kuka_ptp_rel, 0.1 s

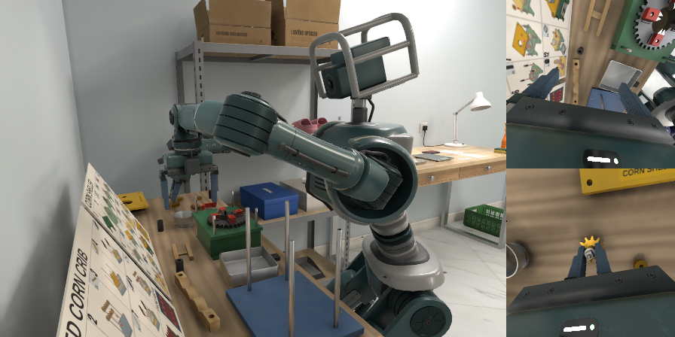R joints 90 31 -102 31 -67 68 -39, 683 -354 54, 28 20 -94, 59 -81 0, 17. L joints 120 32 -106 95 -65 88 -1, 461 128 201, 0 -1 -100, -87 -50 0, 110. Torso joints 304. Base. Camera 230 886 455, 9 -97 -22, -100 -9 -2

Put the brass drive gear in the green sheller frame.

R: PTP_REL {A1 1.89, A2 2.94, A3 -1.12, A4 7.58, A5 -1.55, A6 -1.19, A7 5.63}
R: GRIP(0.5)
